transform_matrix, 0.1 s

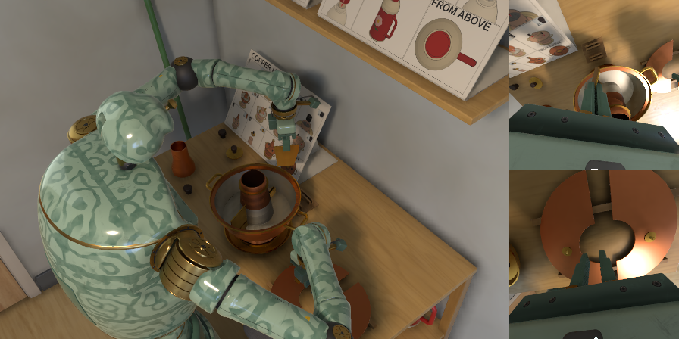R 375 -248 68, 2 0 -100, 5 -100 0, 19. L 536 57 264, 1 -1 -100, -55 -84 0, 2. Base. Camera -120 -834 1309, 36 60 -72, 81 -58 -7
right matrix: 0.999 0.048 0.016 0.375 0.048 -0.999 0.003 -0.248 0.016 -0.003 -1.000 0.068; gripper: 0.019
left matrix: 0.838 -0.546 0.007 0.536 -0.546 -0.838 -0.007 0.057 0.010 0.002 -1.000 0.264; gripper: 0.002
base: 0.000 0.000 0.000

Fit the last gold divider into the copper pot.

right matrix: 0.999 0.048 0.016 0.375 0.048 -0.999 0.003 -0.248 0.016 -0.002 -1.000 0.068
left matrix: 0.968 -0.252 0.000 0.519 -0.252 -0.968 -0.002 0.063 0.001 0.002 -1.000 0.264; gripper: 0.000
